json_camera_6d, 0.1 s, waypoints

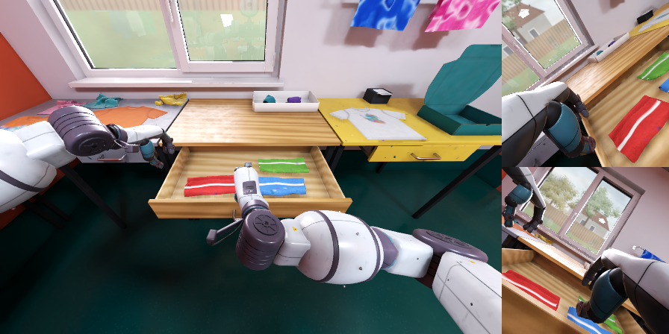R -24 61 562, -6 15 99, -6 -99 15, 36, tips 22 30 153, 30 86 154, 6 86 154. L -318 -39 612, 4 58 81, -21 80 -56, 46, tips 21 -24 153, 30 -92 155, 6 -91 154. Base. Head 0 42. Camera 1220, 0 -74 -67
{"right": {"position": [-0.024, 0.061, 0.562], "rotation": [-0.997, 0.045, -0.069, -0.055, -0.988, 0.146], "gripper": 0.036, "thumb": [0.022, 0.030, 0.153], "index": [0.030, 0.086, 0.154], "middle": [0.006, 0.086, 0.154]}, "left": {"position": [-0.318, -0.039, 0.612], "rotation": [0.977, 0.148, -0.153, -0.209, 0.802, -0.560], "gripper": 0.046, "thumb": [0.021, -0.024, 0.153], "index": [0.030, -0.092, 0.155], "middle": [0.006, -0.091, 0.154]}, "base": [0.000, 0.000, 0.000], "head": [0.001, 0.732]}

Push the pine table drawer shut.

{"right": {"position": [-0.014, 0.095, 0.538], "rotation": [-0.998, 0.036, -0.044, -0.036, -0.999, 0.008], "gripper": 0.037, "thumb": [0.022, 0.030, 0.153], "index": [0.029, 0.086, 0.155], "middle": [0.006, 0.086, 0.154]}, "left": {"position": [-0.333, -0.047, 0.605], "rotation": [0.977, 0.150, -0.153, -0.211, 0.803, -0.558], "gripper": 0.046, "thumb": [0.021, -0.025, 0.153], "index": [0.030, -0.092, 0.155], "middle": [0.005, -0.092, 0.155]}, "base": [0.000, 0.000, 0.000], "head": [-0.005, 0.735]}
